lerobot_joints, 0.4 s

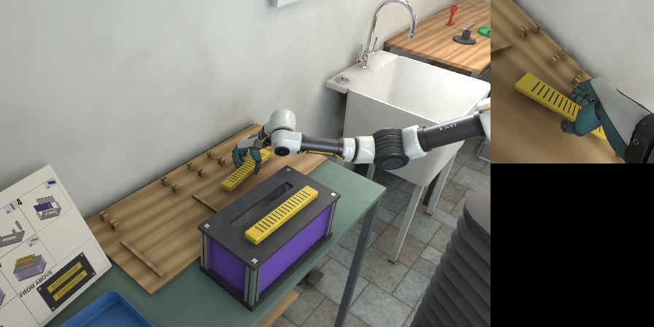R joints 38 33 54 5 -65 37, 546 -604 897, 0 1 -100, 61 -79 0, 52, tips 15 13 125, 21 80 125, 4 80 125, -13 81 122, -27 83 109. Torso joints 380. Base. Camera 934 443 1742, -27 -75 -60, -95 31 4
{"j1.pos": 38.2, "j2.pos": 33.4, "j3.pos": 54.4, "j4.pos": 4.7, "j5.pos": -65.4, "j6.pos": 37.5, "grip.pos": 54, "thumb_x.pos": 15.1, "thumb_y.pos": 13.3, "thumb_z.pos": 124.6, "index_x.pos": 20.9, "index_y.pos": 79.6, "index_z.pos": 125.1, "middle_x.pos": 3.8, "middle_y.pos": 80.4, "middle_z.pos": 125.2, "ring_x.pos": -12.6, "ring_y.pos": 81.0, "ring_z.pos": 121.7, "little_x.pos": -27.3, "little_y.pos": 83.1, "little_z.pos": 109.0, "t1.pos": 379.6, "forward.pos": 0.0, "left.pos": 0.0, "turn_left.pos": 0.0}

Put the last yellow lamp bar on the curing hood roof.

{"j1.pos": 38.2, "j2.pos": 33.4, "j3.pos": 54.5, "j4.pos": 4.7, "j5.pos": -65.4, "j6.pos": 37.5, "grip.pos": 38, "thumb_x.pos": 15.2, "thumb_y.pos": 21.4, "thumb_z.pos": 124.6, "index_x.pos": 20.8, "index_y.pos": 71.7, "index_z.pos": 125.1, "middle_x.pos": 3.8, "middle_y.pos": 71.3, "middle_z.pos": 125.2, "ring_x.pos": -12.6, "ring_y.pos": 72.0, "ring_z.pos": 121.7, "little_x.pos": -27.4, "little_y.pos": 72.5, "little_z.pos": 109.0, "t1.pos": 379.6, "forward.pos": 0.1, "left.pos": -0.1, "turn_left.pos": 0.0}
